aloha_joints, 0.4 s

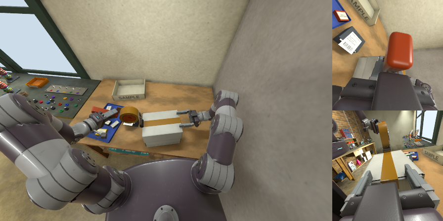R joints 28 64 20 82 -117 -94 12, 418 -156 208, 1 100 -4, 100 -1 0, 94. L joints 41 8 37 117 -86 -66 83, 431 241 334, 73 -57 -37, 0 -55 83, 26. Torso joints 788. Base. Camera 13 -9 866, 60 -8 -80, -13 -99 0
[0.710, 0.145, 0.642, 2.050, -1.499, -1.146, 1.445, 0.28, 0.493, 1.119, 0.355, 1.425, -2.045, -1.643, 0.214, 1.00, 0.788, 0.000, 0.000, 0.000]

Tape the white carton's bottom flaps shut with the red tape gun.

[0.762, 0.237, 0.632, 1.965, -1.560, -1.167, 1.440, 0.00, 0.493, 1.119, 0.356, 1.423, -2.049, -1.624, 0.213, 1.00, 0.787, 0.000, 0.000, 0.000]
